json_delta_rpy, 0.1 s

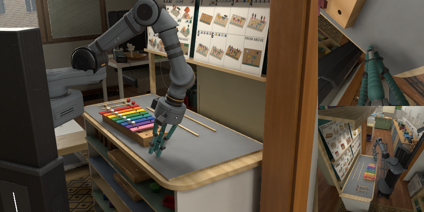R 196 -339 41, -7 36 -93, 74 -61 -28, 18. Base. Camera -839 -883 586, 85 43 -31, 44 -90 -4

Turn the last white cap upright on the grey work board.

{"arm": {"position": {"x": 0.9, "y": 0.1, "z": 0.2}, "rotation": {"roll": 3.1, "pitch": 1.2, "yaw": -3.0}, "grip": 0.09}}
